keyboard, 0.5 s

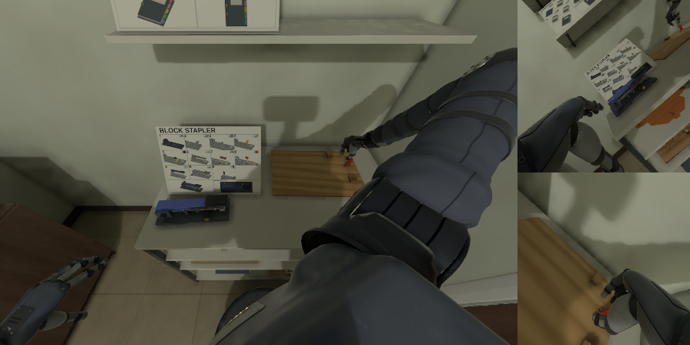R 402 561 582, 0 100 0, -12 0 99, 16, tips 16 25 124, 15 68 125, 7 43 74, -10 40 66, -21 39 60. L -414 510 61, 7 91 42, -15 42 -89, 96, tips 15 12 123, 21 -106 124, 4 -106 125, -13 -107 122, -28 -104 102. Base. Head -41 49. Camera 1467, 0 76 65, 100 0 0

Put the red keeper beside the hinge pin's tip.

R> d47 f17 w19 e7 x1
